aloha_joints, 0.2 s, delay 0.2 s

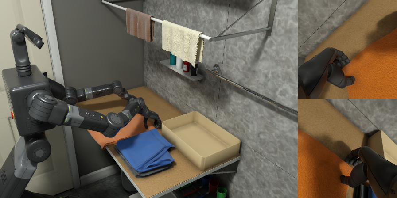R joints 60 10 -67 54 30 -58 49, 645 -68 816, -2 2 -100, 100 -2 -2, 43, tips 15 18 124, 21 76 125, 4 76 125, -13 77 122, -28 79 109. L joints 45 10 -29 61 15 -64 20, 644 165 817, -2 0 -100, -100 2 2, 44, tips 15 -18 124, 21 -76 126, 4 -76 125, -12 -77 121, -28 -79 109. Torso joints 331. Base. Camera -149 -1363 1806, 46 76 -46, 85 -52 -1
[0.784, 0.182, -0.499, 1.069, 0.267, -1.109, 0.347, 0.45, 0.015, -0.018, 0.124, 0.021, -0.076, 0.126, 0.004, -0.076, 0.125, -0.012, -0.077, 0.121, -0.028, -0.079, 0.109, 1.049, 0.176, -1.164, 0.948, 0.521, -1.018, 0.857, 0.45, 0.015, 0.018, 0.124, 0.021, 0.076, 0.125, 0.004, 0.076, 0.125, -0.013, 0.077, 0.122, -0.028, 0.079, 0.109, 0.331, 0.000, 0.000, 0.000]

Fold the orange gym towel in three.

[0.786, 0.178, -0.500, 1.047, 0.266, -1.093, 0.343, 0.46, 0.016, -0.018, 0.125, 0.021, -0.077, 0.126, 0.004, -0.076, 0.125, -0.012, -0.077, 0.121, -0.028, -0.079, 0.109, 1.045, 0.169, -1.165, 0.931, 0.518, -1.005, 0.855, 0.45, 0.015, 0.017, 0.125, 0.021, 0.076, 0.125, 0.004, 0.076, 0.125, -0.013, 0.077, 0.122, -0.027, 0.079, 0.109, 0.331, 0.000, 0.000, 0.000]
